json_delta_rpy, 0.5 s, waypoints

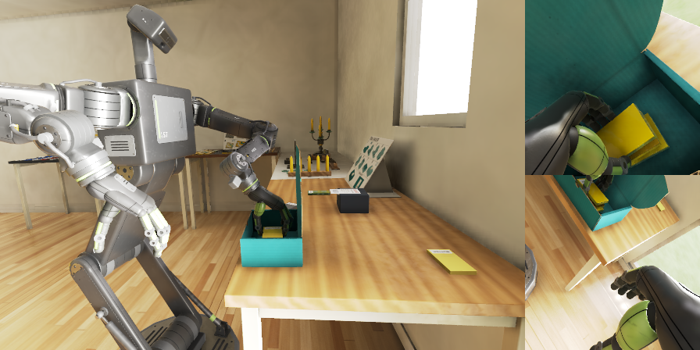R 263 -399 150, -16 -10 -98, 80 57 -19, 83, tips 15 -3 125, 21 96 126, 4 96 125, -13 96 122, -27 97 106. L 436 -47 49, 0 0 -100, -98 -22 0, 53, tips 16 -14 125, 21 -83 125, 3 -82 125, -12 -81 122, -28 -78 109. Base. Camera 647 -774 360, -30 94 -18, 95 30 -4

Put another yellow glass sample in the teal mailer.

{"right": {"position": {"x": -0.4, "y": -0.2, "z": 0.2}, "rotation": {"roll": 0.0, "pitch": -0.1, "yaw": 0.0}, "thumb": {"thumb_x": 0.1, "thumb_y": 0.7, "thumb_z": 0.0}, "index": {"index_x": 0.0, "index_y": 0.1, "index_z": -0.3}, "ring": {"ring_x": 0.3, "ring_y": -0.4, "ring_z": -0.1}, "little": {"little_x": -0.1, "little_y": -0.5, "little_z": 0.2}}, "left": {"position": {"x": -1.0, "y": 0.5, "z": -16.4}, "rotation": {"roll": -0.1, "pitch": -0.1, "yaw": 0.0}, "grip": 0.40, "thumb": {"thumb_x": -0.3, "thumb_y": -16.3, "thumb_z": -2.1}, "index": {"index_x": 0.0, "index_y": 7.7, "index_z": 0.2}, "middle": {"middle_x": 0.2, "middle_y": 7.6, "middle_z": -1.7}, "ring": {"ring_x": 0.2, "ring_y": 0.0, "ring_z": -0.1}, "little": {"little_x": 0.3, "little_y": -0.5, "little_z": -0.2}}, "base": {"forward": 0.0, "left": 0.2, "turn_left": 0.0}}
